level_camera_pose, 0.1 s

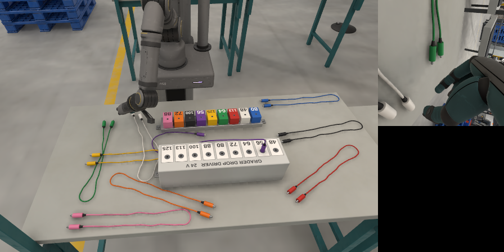R -255 688 755, -3 70 71, -98 12 -15, 14, tips 13 21 104, 13 58 106, 6 37 63. Base. Camera 748, -1 72 69, 100 1 0
R436672439497570571402512485014t500500500i500500500m500500500 B500500500

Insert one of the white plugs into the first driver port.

R436676441497570572402512485010t500502500i500496499
